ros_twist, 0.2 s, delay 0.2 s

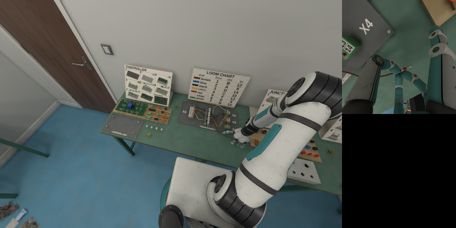R 455 -168 892, 0 0 -100, -99 12 0, 5, tips 0 -11 132, 97 -31 141, 8 10 132, -5 6 132, -94 -30 143. Base. Camera 11 203 1761, 53 14 -83, 25 -97 0

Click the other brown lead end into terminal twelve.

twist: {linear: {x: 0.038, y: 0.027, z: 0.047}, angular: {x: -0.04, y: -0.01, z: 0.95}}
gripper: {position: 0.000}
thumb: {thumb_x: 0.000, thumb_y: 0.000, thumb_z: 0.000}
index: {index_x: -0.006, index_y: 0.002, index_z: 0.002}
middle: {middle_x: 0.000, middle_y: 0.000, middle_z: 0.000}
ring: {ring_x: 0.000, ring_y: 0.000, ring_z: 0.000}
little: {little_x: 0.000, little_y: 0.000, little_z: 0.000}
cmd_vel: {linear: {x: 0.000, y: 0.000}, angular: {z: 0.00}}
